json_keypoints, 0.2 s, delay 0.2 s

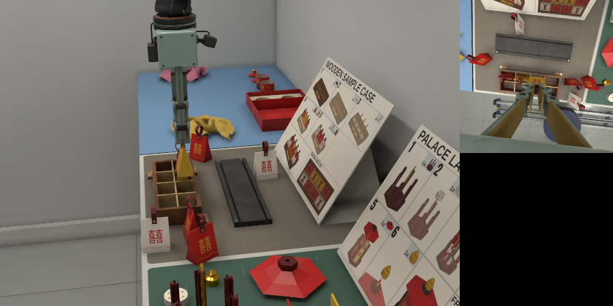R 704 423 179, 0 1 -100, -1 -100 -1, 10. Camera 644 -803 651, 12 91 -40, 99 -15 -3
{"arm": {"points": [703.4, 422.1, 298.5, 703.9, 438.2, 178.7, 703.5, 408.5, 178.4]}}

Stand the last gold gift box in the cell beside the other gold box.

{"arm": {"points": [701.1, 421.2, 267.8, 701.1, 435.8, 147.8, 701.1, 406.8, 147.8]}}
